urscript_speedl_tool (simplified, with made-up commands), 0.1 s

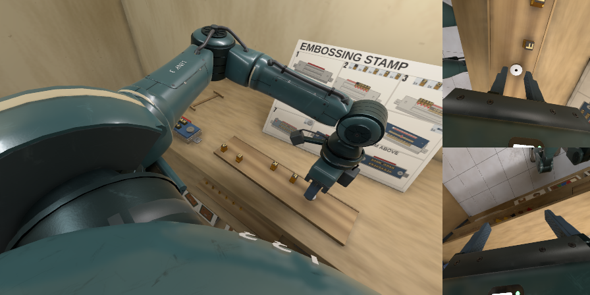R 438 186 -236, 0 100 0, -65 0 76, 110. L 230 400 234, 0 100 0, 73 0 68, 34. Base. Head 49 47. Camera 443, 0 73 68, 100 0 0

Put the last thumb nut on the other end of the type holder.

right: speedl(in_tool([0.000, 0.000, 0.000, 0.00, 0.00, 0.00]), a=5)
right: rq_move(0)
left: speedl(in_tool([-0.003, -0.001, 0.043, 0.00, 0.00, 0.00]), a=5)
left: rq_move(176)
set_base([0.000, 0.000, 0.00])
set_head([0.00, 0.00])
